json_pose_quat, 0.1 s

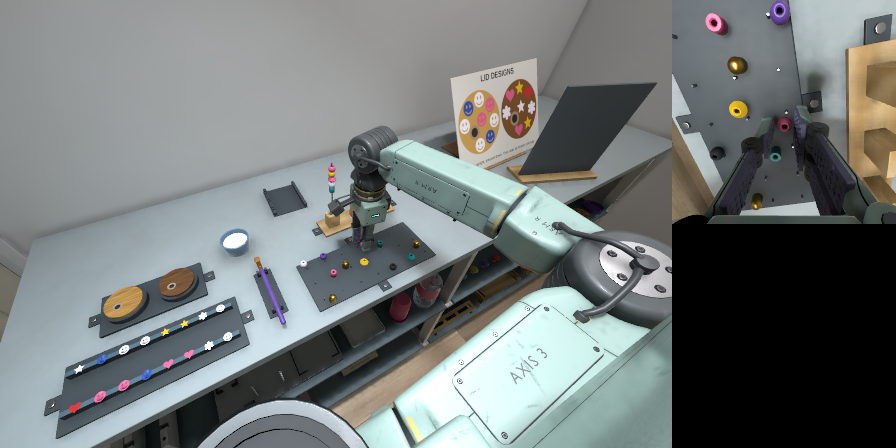R 589 -302 25, 0 0 -100, 99 -17 0, 21. Base. Head -28 45. Camera 228 -38 524, 63 -33 -71, -46 -89 0
{"arm": {"position": [0.589, -0.302, 0.025], "rotation": [0.001, 0.765, 0.644, 0.000], "gripper": 0.021}, "base": [0.000, 0.000, 0.000], "head": [-0.482, 0.786]}

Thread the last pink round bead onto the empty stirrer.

{"arm": {"position": [0.590, -0.302, 0.021], "rotation": [0.001, 0.765, 0.644, 0.001]}}
